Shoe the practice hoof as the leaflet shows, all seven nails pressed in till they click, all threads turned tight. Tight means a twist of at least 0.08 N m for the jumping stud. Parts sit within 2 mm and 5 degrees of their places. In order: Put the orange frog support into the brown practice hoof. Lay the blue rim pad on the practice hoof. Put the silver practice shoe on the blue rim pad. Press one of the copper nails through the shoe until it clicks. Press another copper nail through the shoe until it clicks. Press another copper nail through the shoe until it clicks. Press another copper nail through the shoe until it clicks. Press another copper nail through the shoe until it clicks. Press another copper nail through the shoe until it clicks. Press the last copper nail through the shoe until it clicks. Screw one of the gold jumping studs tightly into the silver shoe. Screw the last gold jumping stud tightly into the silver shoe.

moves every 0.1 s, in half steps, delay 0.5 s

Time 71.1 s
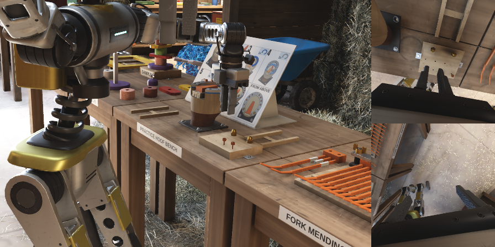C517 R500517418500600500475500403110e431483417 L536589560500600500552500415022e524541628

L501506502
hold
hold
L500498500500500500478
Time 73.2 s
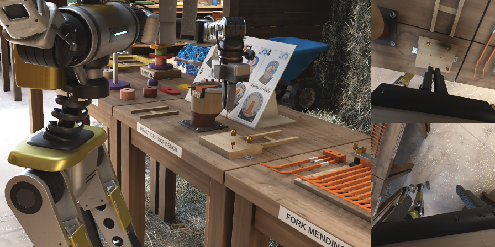C517 R500517418500600500475500403110e431483417 L537578565500600500552500415007e518535636

L518466603
L514478596
L513490584
L509508557
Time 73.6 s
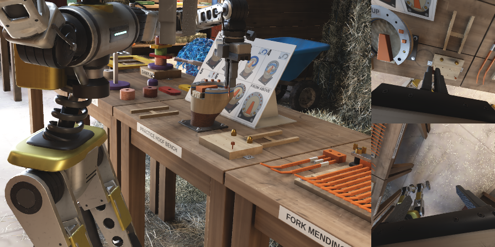C517 R500517418500600500475500403110e431483417 L541568589500600500552499415007e501529649

L505524526
L502526509
L500520500500500500500
L499514498
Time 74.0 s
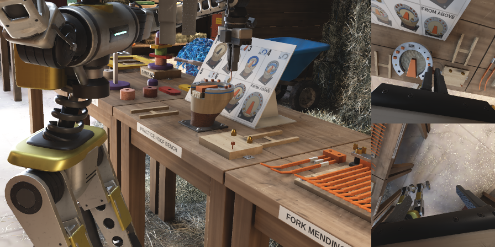C517 R500517418500600500475500403110e431483417 L544562611500600500552500415007e489526654

L500508500
hold
hold
hold
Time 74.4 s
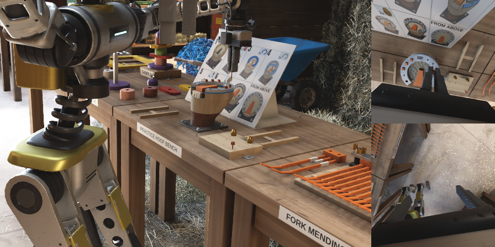C517 R500517418500600500475500403110e431483417 L545566616500600500552500415007e486526655

L500508500
L499516498
L500520500
L500522500
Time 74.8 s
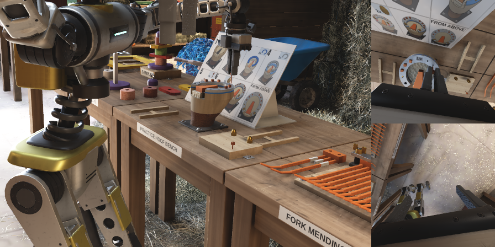C517 R500517418500600500475500403110e431483417 L545568616500600500552500415007e486526655

L500526500
L500528500
L500530500
L500530500
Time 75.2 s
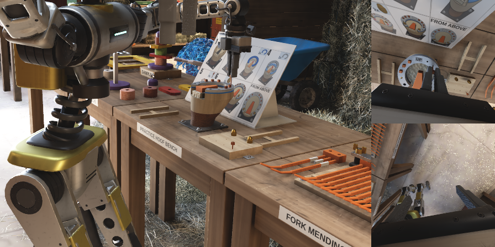C517 R500517418500600500475500403110e431483417 L545571616500600500552500415007e485526655

L500524500
hold
hold
L500504500
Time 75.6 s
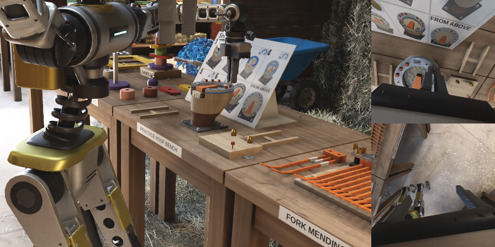C517 R500517418500600500475500403110e431483417 L545575616501600500552500415007e485526655

L500500500
L500498500
hold
hold
L500498500500500500510
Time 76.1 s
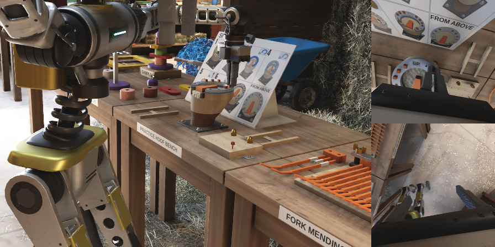C517 R500517418500600500475500403110e431483417 L545577616501600500552500415007e485526655

L500498500500500500506
hold
hold
hold
hold
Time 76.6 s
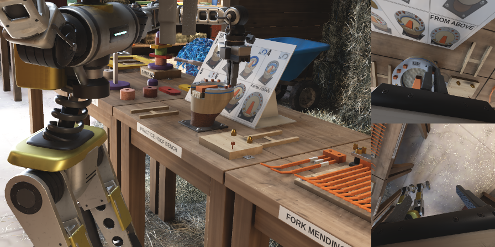C517 R500517418500600500475500403110e431483417 L545577616500600500552500415009e485526655

L502482499500500500509
L499464493500496500500
L497460467500480500500
L494470438500462500500
L493496411500446500500
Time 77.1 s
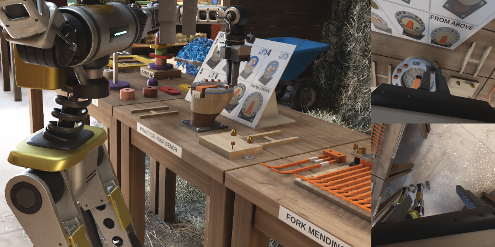C517 R500517418500600500475500403110e431483417 L545577616500600500552500415013e485526655

L493524394500434500500e570516473
L492538389500430500500e575516466
L492540389500430500500
L490542391500430500500
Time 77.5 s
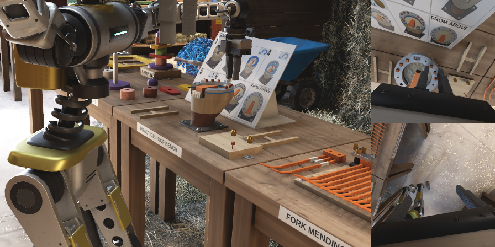C517 R500517418500600500475500403110e431483417 L545570611500600500561500421022e489527654

L490544391500430500500
L490542391499430498500
L490542391499430498500
L491546395499434498500
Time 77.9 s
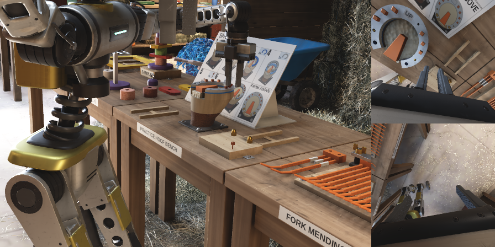C517 R500518418500600500475500403110e431483417 L543575588500600500591500458022e506531646

L493548404499440498500e549530420
L495550425497452500500
L496550452497468500500
L498546478500484500500
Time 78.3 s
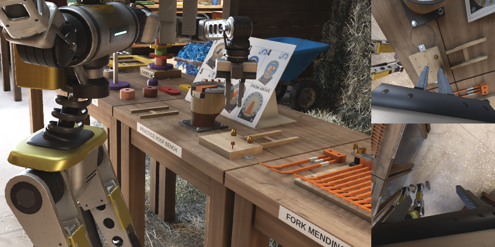C517 R500517418500600500475500403110e431483417 L541584564500600501600500510022e523539630

L501534494
L500518500
hold
hold
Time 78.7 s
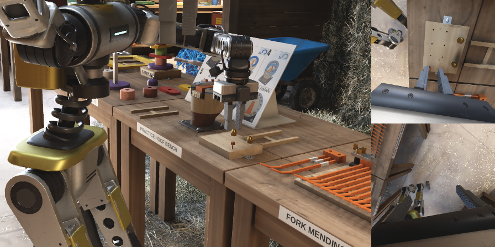C517 R500517418500600500475500403110e431483417 L539595545500600500588500548022e530546616

L500500500500500500478
hold
hold
hold
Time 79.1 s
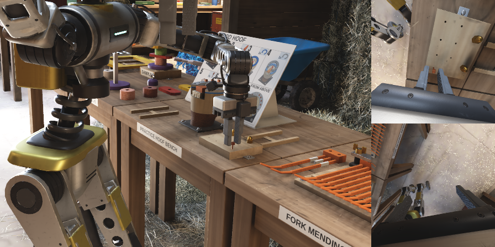C517 R500517418500600500475500403110e431483417 L539601543500600500585500552022e530548615

L500498500
L500486500
L500470500
L500454503
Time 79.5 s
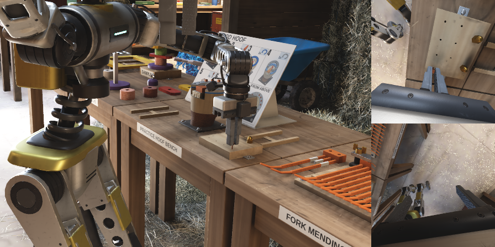C517 R500517418500600500475500403110e431483417 L539601543500600500585500552007e530548615

L501442507
L501428524
L503418546
L505424570
L505438590
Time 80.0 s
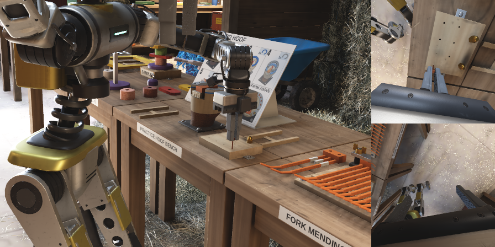C517 R500517418500600500475500403110e431483417 L539595544500600500585500552007e531545615

L505454603
L507466609
L508470611
L507472609
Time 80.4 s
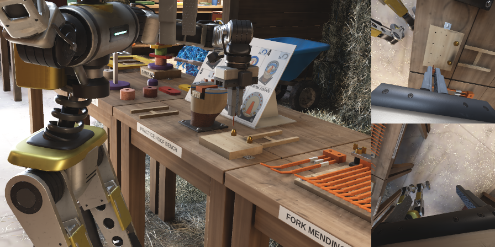C517 R500517418500600500475500403110e431483417 L540579553500600500585500552007e528537623

L507472609
L508472611
L508472611
L507476609500500500500
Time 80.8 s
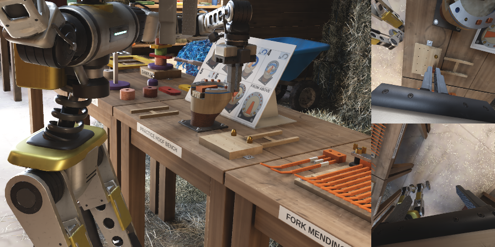C517 R500517418500600500475500403110e431483417 L542570577500600500585500552007e513532641

L507486602
L505498587
L503514556
L503526526
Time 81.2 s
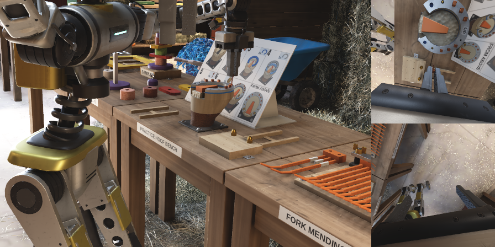C517 R500517418500600500475500403110e431483417 L543563601500600500585500552007e495528652

L502528509
L500522503
L500512500
L500506497
